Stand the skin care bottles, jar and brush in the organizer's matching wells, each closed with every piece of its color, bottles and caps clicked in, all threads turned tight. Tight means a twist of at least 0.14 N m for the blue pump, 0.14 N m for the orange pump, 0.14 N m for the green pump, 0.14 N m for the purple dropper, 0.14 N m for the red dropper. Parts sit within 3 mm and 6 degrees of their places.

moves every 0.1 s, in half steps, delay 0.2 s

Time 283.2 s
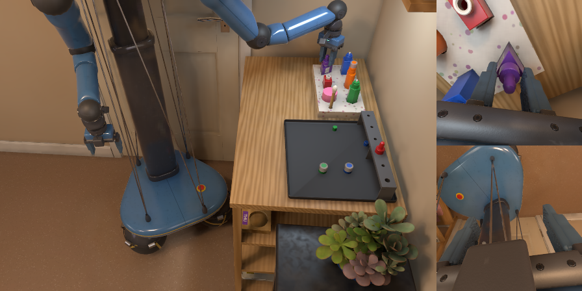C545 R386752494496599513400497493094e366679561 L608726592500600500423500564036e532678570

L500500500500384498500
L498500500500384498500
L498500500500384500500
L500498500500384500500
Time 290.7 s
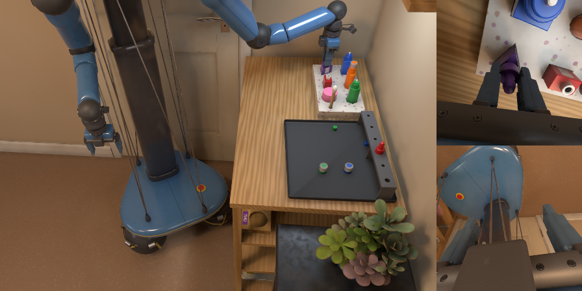C545 R386752494496599513400497493094e366679561 L608726592500600500505500400027e532678570

hold
L500500500500500500490
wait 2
L500500500500550500500
L500502500500600500500
L500502500500614500500
L500502500500616500500
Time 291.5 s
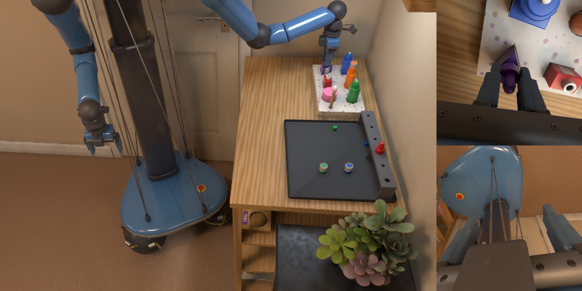C545 R386752494496599513400497493094e366679561 L608726592500600500489500401027e532678570

L500502500500616500500
L500502500500616500500
L500502500500616500500
L500502500500616500500
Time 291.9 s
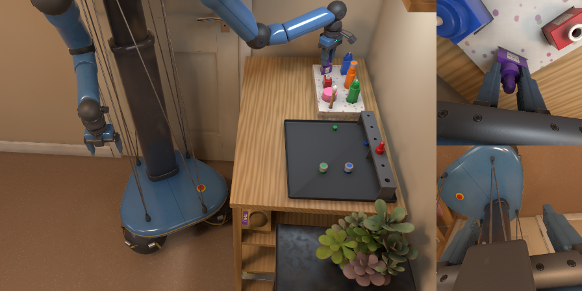C545 R386752494496599513400497493094e366679561 L608726592500600500411500455027e532679570

L500502500500618500500
L500502500500618500500
L500502500500616500500
L500502500500616500500
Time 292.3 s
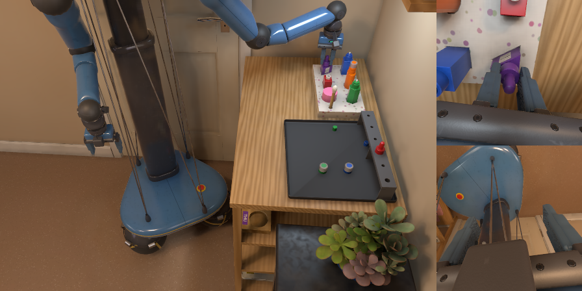C545 R386752494496599513400497493094e366679561 L608726592500600500405500532027e532679570

L500502500500616500500
L500502500500616500500
L500502500500616500500
L500502500500616500500
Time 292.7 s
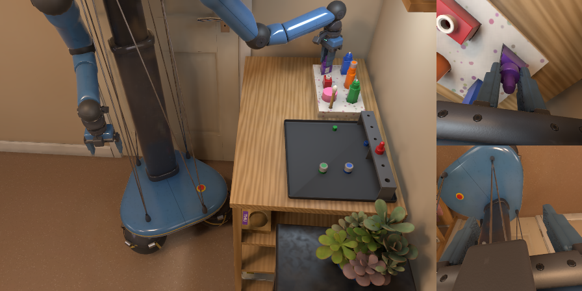C545 R386752494496599513400497493094e366679561 L608726592500600500465500594027e532679570

L500502500500618500500
L500502500500618500500
L500502500500616500500
L500502500500616500500
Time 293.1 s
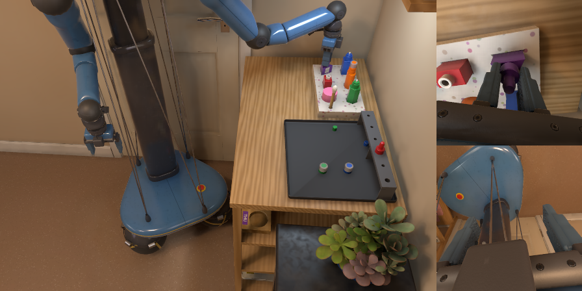C545 R386752494496599513400497493094e366679561 L608726592500600500561500579027e532679570

L500502500500616500500
L500502500500618500500
L500502498500618500500
L500502498500616500510
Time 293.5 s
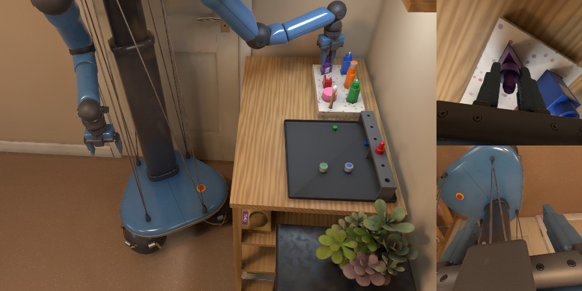C545 R386752494496599513400497493094e366679561 L608726592500600500600500502027e532678570

L500502500500616500509
L500502500500608500500
L500502500500568500500
hold
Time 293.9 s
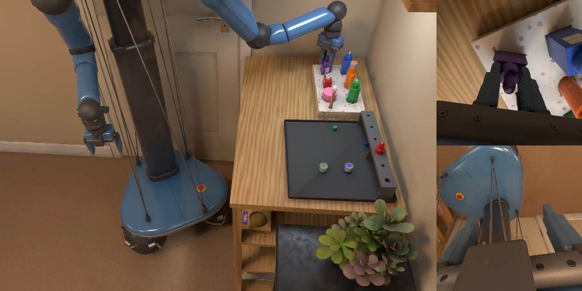C545 R386752494496599513400497493094e366679561 L608727592500600500565500424036e532679570

hold
hold
hold
hold
L500498500500452500500
